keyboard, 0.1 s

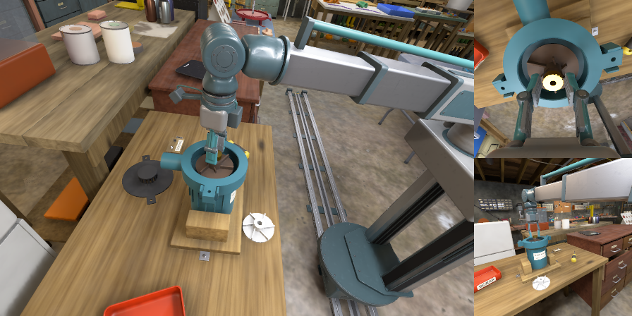R -10 364 400, 0 100 0, 31 0 95, 36. Base. Camera 607, 8 69 72, 99 -11 0

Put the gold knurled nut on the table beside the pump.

> e12
